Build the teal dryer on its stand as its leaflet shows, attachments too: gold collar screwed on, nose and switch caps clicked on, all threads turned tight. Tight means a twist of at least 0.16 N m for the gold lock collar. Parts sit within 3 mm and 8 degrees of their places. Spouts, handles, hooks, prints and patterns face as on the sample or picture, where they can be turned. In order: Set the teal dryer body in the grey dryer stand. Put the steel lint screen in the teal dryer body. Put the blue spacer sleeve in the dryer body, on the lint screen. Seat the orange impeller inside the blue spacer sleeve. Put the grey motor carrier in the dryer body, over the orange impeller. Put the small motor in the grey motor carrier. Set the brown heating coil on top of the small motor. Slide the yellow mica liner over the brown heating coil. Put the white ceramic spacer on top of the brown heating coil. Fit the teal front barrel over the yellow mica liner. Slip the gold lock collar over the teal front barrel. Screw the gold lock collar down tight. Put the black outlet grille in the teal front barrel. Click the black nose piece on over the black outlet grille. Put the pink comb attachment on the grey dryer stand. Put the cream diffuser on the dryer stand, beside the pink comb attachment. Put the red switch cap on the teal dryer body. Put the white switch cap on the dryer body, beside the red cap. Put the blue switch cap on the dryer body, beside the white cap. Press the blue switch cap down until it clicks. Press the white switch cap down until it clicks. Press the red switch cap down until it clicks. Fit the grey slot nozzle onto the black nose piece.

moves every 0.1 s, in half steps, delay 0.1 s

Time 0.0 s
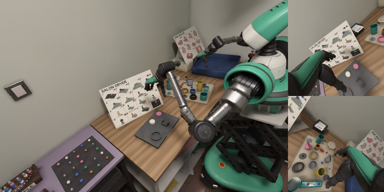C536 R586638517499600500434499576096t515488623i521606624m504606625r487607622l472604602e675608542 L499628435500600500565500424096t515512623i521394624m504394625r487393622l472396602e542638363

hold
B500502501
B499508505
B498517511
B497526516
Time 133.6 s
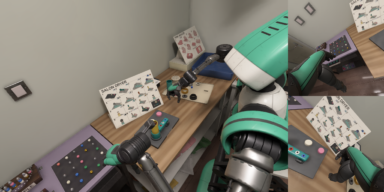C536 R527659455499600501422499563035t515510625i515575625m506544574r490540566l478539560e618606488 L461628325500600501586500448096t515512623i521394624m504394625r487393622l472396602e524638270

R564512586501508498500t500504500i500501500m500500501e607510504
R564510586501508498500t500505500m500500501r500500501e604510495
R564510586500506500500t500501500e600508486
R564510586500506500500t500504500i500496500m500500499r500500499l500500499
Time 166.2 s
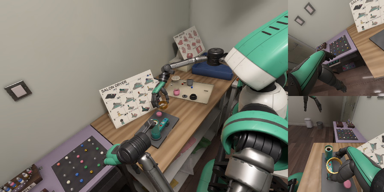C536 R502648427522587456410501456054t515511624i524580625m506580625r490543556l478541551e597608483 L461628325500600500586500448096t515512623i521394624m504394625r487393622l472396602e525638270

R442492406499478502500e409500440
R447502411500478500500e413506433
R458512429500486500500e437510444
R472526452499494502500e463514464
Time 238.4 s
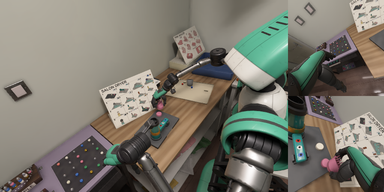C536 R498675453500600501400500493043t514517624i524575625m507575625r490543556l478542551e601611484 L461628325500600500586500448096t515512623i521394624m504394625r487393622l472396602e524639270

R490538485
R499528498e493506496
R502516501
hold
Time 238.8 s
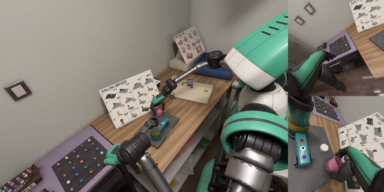C536 R496681451500600500400500491043t514517624i524575625m507575625r490543556l478542551e598613483 L461628325500600500586500448096t515512623i521394624m504394625r487393622l472396602e524638270

hold
R500498500
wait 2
R500500500
R500506500
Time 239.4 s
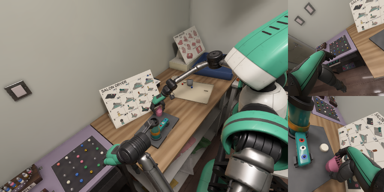C536 R496681451499600500400499491043t514517624i524575625m507575625r490543556l478542551e598613483 L461628325500600500586500448096t515512623i521394624m504394625r487393622l472396602e525638270

R500510500502500501500
R500512500
R502512501
R502512501
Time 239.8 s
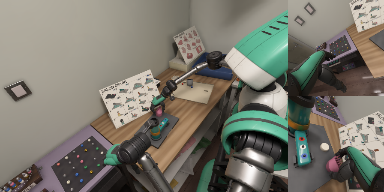C536 R496684452499600501400499491043t514517624i524575625m507575625r490543556l478542551e598614483 L461628325500600500586500448096t515512623i521394624m504394625r487393622l472396602e525638270

R502510501
R500510500t502518497m499490497
R500508500
hold
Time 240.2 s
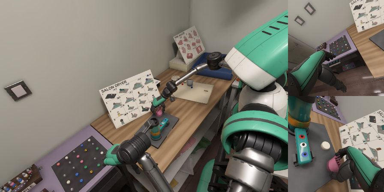C536 R496686452499600501400499491043t515517624i524575625m506575625r490543556l478542551e598615482 L461628325500600500586500448096t515512623i521394624m504394625r487393622l472396602e525638270

hold
hold
R501500498t501509499i500496500m500495499
Rt499500500i500499500m500499500
R500500500t500499500i500501500m500501500
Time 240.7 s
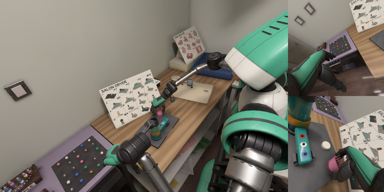C536 R496686451499600501400499491044t515516624i524575626m506575625r490543556l478542551e597615482 L461628325500600500586500448096t515512623i521394624m504394625r487393622l472396602e525638270

Rt500499500i500502500m500502500
R500494500t500499500i500503500m500503500
R500486500t500498500i500503500m500503500
R500470500t500493500i500508500m500507500r500498504l500499503
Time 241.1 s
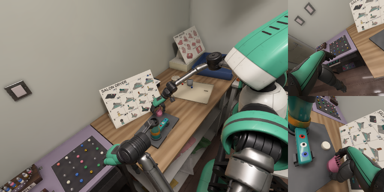C536 R496685452499600501400499491049t515514624i524578626m506578626r490543556l478542551e598615482 L461628325500600500586500448096t515512623i521394624m504394625r487393622l472396602e525638270

R500452500t500495500r500499503
R500434500i500505500r500498507l501498506
R502428501l500499504e507466504
R502440499m501501500r500500504l500500503
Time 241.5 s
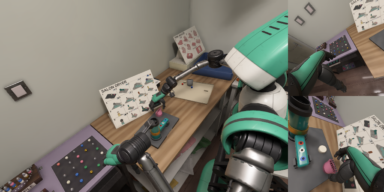C536 R496674452499600501400499491060t515509625i524584626m506584626r490541561l478540555e599612483 L461628325500600500586500448096t515512623i521394624m504394625r487393622l472396602e525638270

R500460500r500500502l500500502
R500482500r500500502
hold
R500498500r500500502l500500501
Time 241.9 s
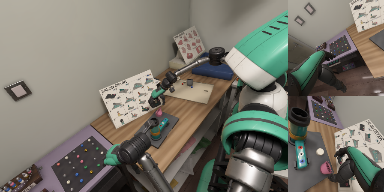C536 R496667451499600501400499491060t515509624i524584626m507584626r490541565l478540558e600608484 L461628325500600500586500448096t515512623i521394624m504394625r487393622l472396602e525638270

Rr500499501
R502498501t500497500i500503500m500503500
R507496510500502500500t500491500i500509500m500509500l501500501
R515494525500508500500t500486500i500514500m500514500l501499501
R532492547500514500500t500488500m500512500
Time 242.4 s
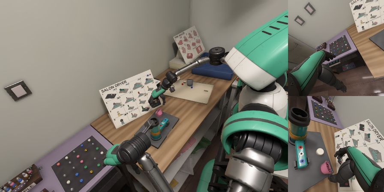C536 R497667453499600501400499493071t515504625i524590626m507590626r490540566l479540559e602607484 L461628325500600500586500448096t515512623i521394624m504394625r487393622l472396602e525638270

R545492565500518500500
R554492578500522500500e568492516
R558494586500524500500e571492513
R558492588500526500500
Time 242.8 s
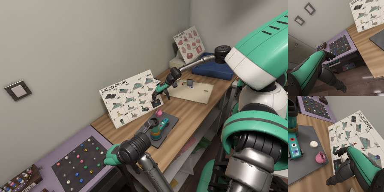C536 R507665468499600501400499507090t515494625i524599626m507599626r490540566l479539560e616606488 L461628325500600501586500448096t515512623i521394624m504394625r487393622l472396602e525638270

R558496588499526498500
R555494589499524498500
R552496592500524500500
R550496594500524500500
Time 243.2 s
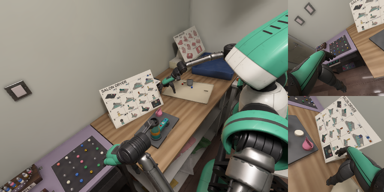C536 R520664487499600500403499526090t515494625i524599626m507599626r490540566l479539560e630607488 L461628325500600500586500448096t515512623i521394624m504394625r487393622l472396602e525638270

R545496595500526500500
R540494597500526500500
R538496599500524500500e521494498
R536498598501524498500
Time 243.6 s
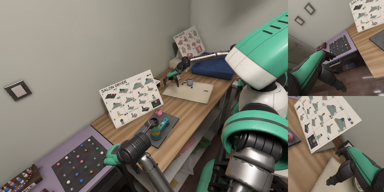C536 R529663508499600500410499544090t515494625i524599626m507599626r490540566l479539560e637607488 L461628325500600500586500448096t515512623i521394624m504394625r487393622l472396602e525638270

R533496601502526499500
R529496600500526500500
R528500602500526500500
R526502602502524501500
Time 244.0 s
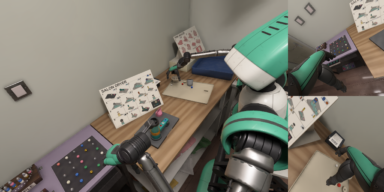C536 R537663530499600499420500560090t515494625i524599626m507599626r490540566l479539560e636608488 L461628325500600500586500448096t515512623i521394624m504394625r487393622l472396602e524638270

R525504601502524501500
R525510601502526501500e468500503
R524518597500524500500e458500502
R519526578502518501500
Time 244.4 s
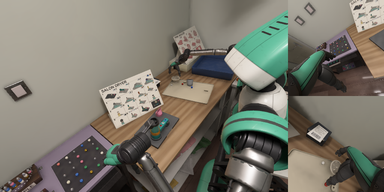C536 R542664549499600499431500572090t515494625i524599626m507599626r490540566l479539560e631608488 L461628325500600500586500448096t515512623i521394624m504394625r487393622l472396602e524639270

R513534554502512501500
R508534529
R501526511
R499516502
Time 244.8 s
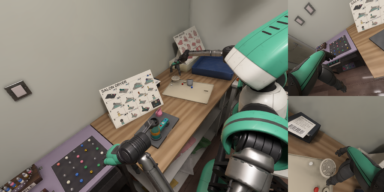C536 R545671562499600499438500579090t515494625i524599626m507599626r490540566l479539560e624611488 L461628325500600500586500448096t515512623i521394624m504394625r487393622l472396602e525638270

hold
hold
hold
R501510498
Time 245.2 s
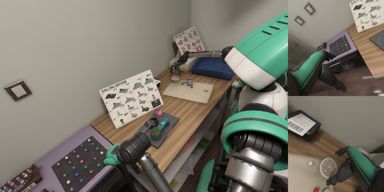C536 R545673562499600500438499579090t515494625i524599626m507599626r490540566l479539560e624611488 L461628325500600500586500448096t515512623i521394624m504394625r487393622l472396602e525638270

R501522498
R501534498
R500538500
R500532500
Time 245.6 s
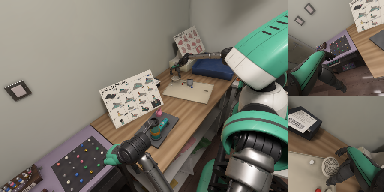C536 R545678562499600500438499579090t515494625i524599626m507599626r490540566l479539560e623613488 L461628325500600500586500448096t515512623i521394624m504394625r487393622l472396602e525638270

R500522500
R500510500
R500502500
hold
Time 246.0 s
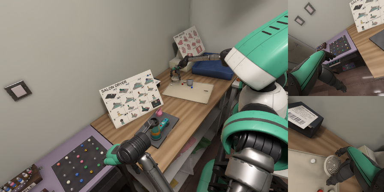C536 R545682562499600500438499579090t515494625i524599626m507599626r490540566l479539560e622615488 L461628325500600500586500448096t515512623i521394624m504394625r487393622l472396602e525638270

hold
R502502501t500504500i500496500m500496500
R502504501
Rt500504500m500496500
Rt500504500i500497500m500496500
Rt500504500i500497500m500495500
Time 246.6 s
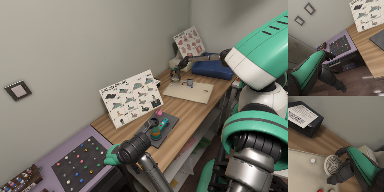C536 R545683562499600500438499579081t515498625i524595626m507595626r490540566l479539560e622615488 L461628325500600500586500448096t515512623i521394624m504394625r487393622l472396602e525638270

Ri500497500
Rt500503500i500497500m500495500
Rt500499500i500497500m500501500
Rt500501500i500501500m500500499
Rt500506501i499500500m500498500l500500499
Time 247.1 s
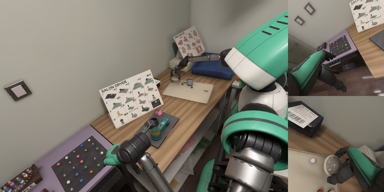C536 R545683562499600500438499579077t515500624i524591626m507592626r490540566l479539560e622615488 L461628325500600500586500448096t515512623i521394624m504394625r487393622l472396602e525638270

Rt500511501i499498500m500495500r500500497l500500497
Rt500511501i500496500l501500497
Rt500509500i500495500m500494499r500500497
Rr500500497l501501497
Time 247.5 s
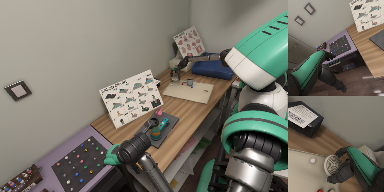C536 R545683562499600500438499579075t515502625i524592625m507592625r490540563l479539557e622615488 L461628325500600500586500448096t515512623i521394624m504394625r487393622l472396602e525638270

R500498500r500500497
R500486500m500495500r500500497
R499472496r500500497l500500498
R496460484
R491454466i500497501r500501498l500500498
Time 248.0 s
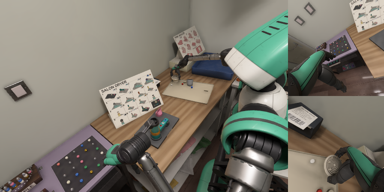C536 R545680562499600500438499579074t515502625i524591625m507591625r491540560l479540554e623614488 L461628325500600500586500448096t515512623i521394624m504394625r487393622l472396602e525638270

R482454441e533472501
R474458417
R470466404r499501499l500501499
R469474399
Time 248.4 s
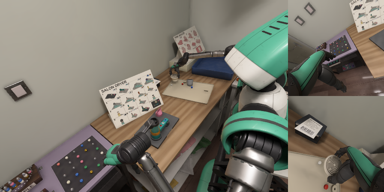C536 R541671550499600500438499579074t515502625i524592626m507592625r491540558l479540552e630609488 L461628325500600500586500448096t515512623i521394624m504394625r487393622l472396602e525638270

R468478397
R468480397r500501499l500501499
R468482397e489488501
R465484398
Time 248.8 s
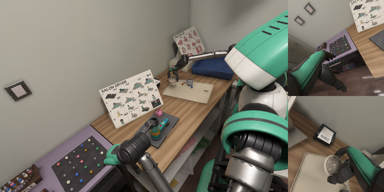C536 R534666528499600501438499579074t515502625i524591626m507592625r490541557l478541551e633608488 L461628325500600500586500448096t515512623i521394624m504394625r487393622l472396602e525638270

R463484398r500502499
R463486399
R460486401
R456486402e446488499
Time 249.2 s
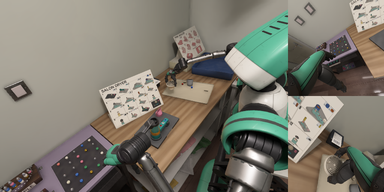C536 R525662503499600501438499579074t515502625i524591626m507592625r490543556l478542551e626606488 L461628325500600500586500448096t515512623i521394624m504394625r487393622l472396602e525638270

R454488401e435488495
R452488402e431490492
R450490406e425490486
R449490406e420490481
